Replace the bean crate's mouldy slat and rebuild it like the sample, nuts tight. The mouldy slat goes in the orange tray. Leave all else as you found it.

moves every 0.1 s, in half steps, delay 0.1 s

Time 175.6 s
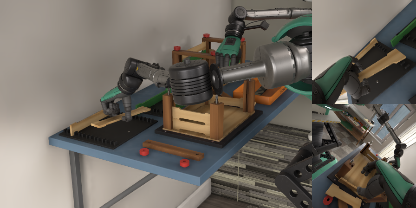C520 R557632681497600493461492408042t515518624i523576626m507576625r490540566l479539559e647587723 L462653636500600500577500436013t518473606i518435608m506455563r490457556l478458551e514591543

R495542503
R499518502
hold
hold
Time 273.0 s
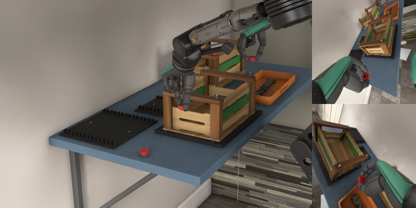C520 R576617692499600501400499505019t515531624i524565625m506563624r490542556l478541551e681550711 L511617576499600500522500402019t515471624i524438626m506436625r490457556l478458551e555535488

L499496502500498500500
hold
L497496500500500500500
L500496500
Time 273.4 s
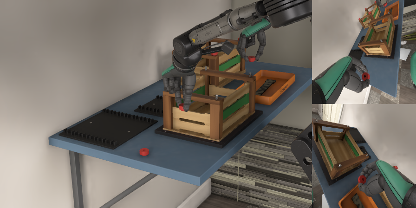C520 R575618692500600500400500505019t515531624i524565625m506563624r490542556l478541551e681551711 L511618576500600500523500403019t515471624i524438626m506436625r490457556l478458551e555534489

R501490496500492500500 L502490504500496500500
R499480494500482500500 L503478513500486500500
R498478490500466500500 L506478525500472500500
R497488487500452500500 L510488536500458500500
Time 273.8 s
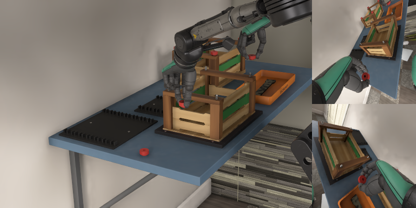C520 R575615691500600500400500496019t515531624i524565625m506563624r490542556l478541551e681550711 L511615578500600500529500404019t515471624i524438626m506436625r490457556l478458551e555534488

R495496483499442502500 L511496547500448500500
R495498481499434502500 L512498556500440500500t500488497i499506498m500508497
R495498481500428500500 L512498558500434500500t500486496i499507498
R495498478500424500500 L517496562502430501500t500484496m500509497
